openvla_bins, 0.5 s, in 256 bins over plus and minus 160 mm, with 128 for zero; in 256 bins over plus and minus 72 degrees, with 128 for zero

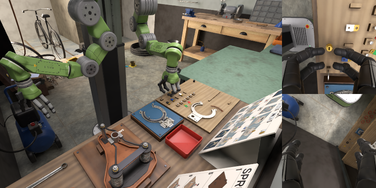R -508 81 774, -1 81 58, 96 17 -22, 126, tips 18 -74 147, 18 74 147, -18 74 147, -18 -74 147. L 161 -3 926, -1 81 58, 68 43 -59, 18, tips 18 17 130, 18 -17 131, -18 -17 130, -18 16 130. Base. Camera 1365, 1 -82 -58

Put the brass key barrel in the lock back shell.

128 128 128 128 128 128 255 128 128 128 128 128 128 128 128 128 128 128 128 128 131 131 128 128 128 41 128 128 128 128 128 128 128 128 128 128 128 128 128 128 128
